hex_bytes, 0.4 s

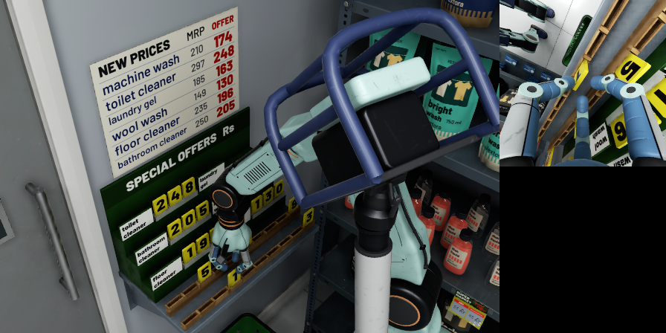R -43 1010 860, 0 100 0, -72 0 69, 26, tips 0 -21 147, 18 11 146, -18 10 146. Base. Camera 1954, 0 63 78, 100 0 0

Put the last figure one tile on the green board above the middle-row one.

7F780889B800800800D1F800800800800800800800800800800800800
